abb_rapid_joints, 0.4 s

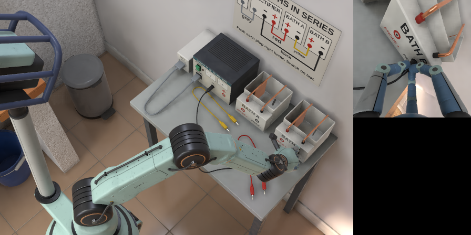R joints 33 43 88 -86 -27 126, 631 -309 898, 73 1 -68, 34 -87 36, 3, tips 0 -13 145, 0 1 138, -13 6 145. Torso joints 255. Base. Camera -132 -551 2391, 33 39 -86, 71 -70 -4
MoveAbsJ [33.1,43.4,87.9,-86.1,-27.2,125.6], vmax, fine, tool0;
g_MoveTo 2.7;
Set_thumb [0.0,-13.4,145.0];
Set_index [0.1,0.6,138.4];
Set_middle [-12.5,6.3,144.8];
Set_torso [255.0];
Set_base [0.0,0.0,0.0];

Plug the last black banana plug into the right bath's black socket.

MoveAbsJ [33.5,42.6,89.6,-85.1,-27.5,124.1], vmax, fine, tool0;
g_MoveTo 5.5;
Set_thumb [0.0,-15.2,144.9];
Set_index [1.1,1.6,138.4];
Set_middle [-13.5,7.2,144.7];
Set_base [0.1,0.0,0.0];
